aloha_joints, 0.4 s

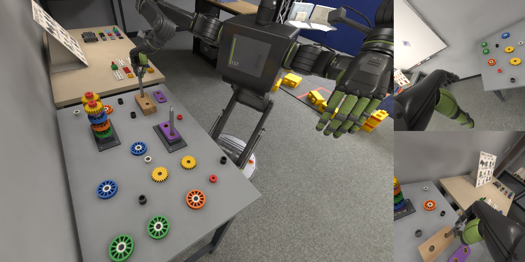R joints 125 62 -115 127 -105 110 -35, 404 -344 158, 21 1 -98, 10 -100 1, 2, tips 15 33 124, 16 55 126, 6 44 66, -10 40 59, -20 38 54. L joints 117 71 -75 112 89 -97 40, 418 327 308, 0 0 -100, -100 0 0, 96, tips 15 12 123, 21 -106 124, 4 -106 125, -13 -107 122, -28 -104 102. Torso joints 338. Base. Camera 874 250 565, -60 -36 -71, -57 82 7
[2.045, 1.244, -1.304, 1.948, 1.562, -1.689, 0.697, 1.00, 0.015, 0.012, 0.123, 0.021, -0.106, 0.124, 0.004, -0.106, 0.125, -0.013, -0.107, 0.122, -0.028, -0.104, 0.102, 2.177, 1.087, -2.008, 2.225, -1.828, 1.924, -0.610, 0.02, 0.015, 0.033, 0.124, 0.016, 0.055, 0.126, 0.006, 0.044, 0.066, -0.010, 0.040, 0.059, -0.020, 0.038, 0.054, 0.338, 0.000, 0.000, 0.000]

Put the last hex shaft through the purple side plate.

[2.044, 1.244, -1.304, 1.948, 1.561, -1.688, 0.696, 1.00, 0.015, 0.012, 0.123, 0.021, -0.106, 0.124, 0.004, -0.106, 0.125, -0.013, -0.107, 0.122, -0.028, -0.104, 0.102, 2.341, 0.988, -2.078, 2.172, -1.696, 1.904, -0.622, 0.00, 0.017, 0.047, 0.120, 0.018, 0.040, 0.120, 0.006, 0.044, 0.065, -0.010, 0.041, 0.058, -0.019, 0.038, 0.055, 0.338, 0.000, 0.000, 0.000]
